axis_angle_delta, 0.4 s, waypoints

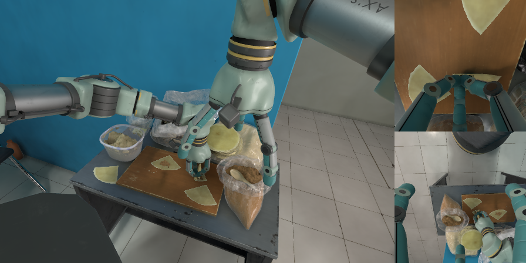R 449 52 383, 0 0 -100, 0 100 0, 142, tips 0 -82 147, 71 41 147, -71 41 147. L 588 276 44, 4 0 -100, 43 90 2, 0, tips 0 8 148, 5 -2 148, -7 -5 148. Camera 212 -116 616, 55 60 -58, 77 -64 7

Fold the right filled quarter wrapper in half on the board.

right position: 0.0 0.0 0.0; rotation: 0.78 -0.63 0.04 0.1
left gripper: 0.1; thumb: 0.0 -1.1 -0.6; index: -1.4 0.7 -0.9; middle: 1.4 0.9 -0.8
